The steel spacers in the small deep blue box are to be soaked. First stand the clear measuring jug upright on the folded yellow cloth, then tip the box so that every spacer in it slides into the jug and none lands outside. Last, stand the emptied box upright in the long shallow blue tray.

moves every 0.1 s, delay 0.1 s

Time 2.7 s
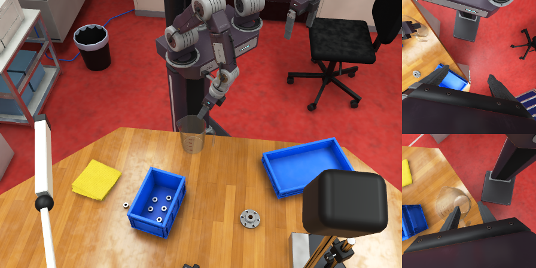C553 R503802508467594510546507589050e507681524 L593724546500600500577500564110e562670600

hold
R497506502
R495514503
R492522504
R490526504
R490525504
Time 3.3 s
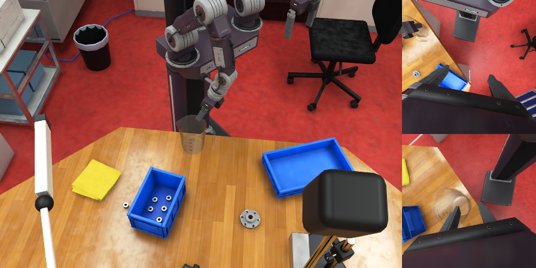C553 R501807508467594510546507589050e509685521 L593724546500600500577500564110e563670600

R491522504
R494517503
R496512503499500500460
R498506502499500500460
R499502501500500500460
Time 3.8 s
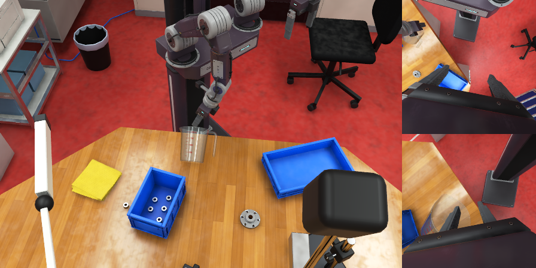C553 R497818510466594510546507589050e512692514 L593724546500600500577500564110e562670600

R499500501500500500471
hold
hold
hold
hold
